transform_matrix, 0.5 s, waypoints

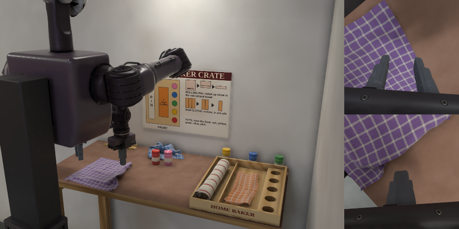R 341 17 81, 0 0 -100, 96 -28 0, 0. L 296 227 81, 0 0 -100, 50 87 0, 36. Base. Camera -674 -824 672, 83 49 -28, 51 -86 0
right matrix: 0.283 0.959 0.001 0.341 0.959 -0.283 -0.002 0.017 -0.002 0.001 -1.000 0.081; gripper: 0.000
left matrix: -0.867 0.499 -0.001 0.296 0.499 0.867 0.000 0.227 0.001 0.000 -1.000 0.081; gripper: 0.036
base: 0.000 0.000 0.000

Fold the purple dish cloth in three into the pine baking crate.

right matrix: -0.014 1.000 0.008 0.413 1.000 0.014 -0.005 0.025 -0.005 0.008 -1.000 0.080
left matrix: -0.442 0.897 0.002 0.353 0.897 0.442 0.000 0.228 -0.001 0.002 -1.000 0.080
